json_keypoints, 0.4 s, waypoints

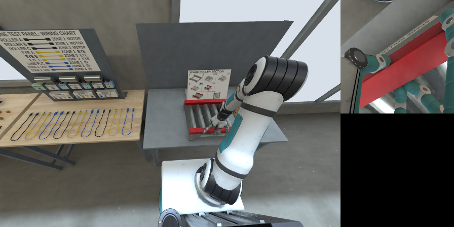R 431 -188 106, -1 0 -100, 100 0 -1, 32, tips 0 -29 146, 90 -30 145, 7 20 143, -7 20 142, -89 -31 144. Base. Camera 14 182 886, 60 -3 -80, -6 -100 0
{"arm": {"points": [432.5, -187.8, 225.9, 405.5, -187.7, 106.2, 457.4, -187.9, 105.7], "thumb": [0.0, -29.5, 146.3], "index": [89.7, -30.4, 144.7], "middle": [6.6, 20.0, 142.7], "ring": [-7.4, 20.0, 142.3], "little": [-89.3, -30.7, 144.4]}, "base": [0.0, 0.0, 0.000]}

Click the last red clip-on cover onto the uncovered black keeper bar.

{"arm": {"points": [433.0, -189.0, 228.7, 402.9, -188.0, 108.5, 464.1, -188.5, 108.8], "thumb": [0.0, -33.7, 146.2], "index": [93.6, -30.5, 143.0], "middle": [12.5, 25.6, 144.3], "ring": [-13.3, 25.1, 143.9], "little": [-92.6, -30.7, 143.1]}, "base": [0.1, 0.0, 0.000]}
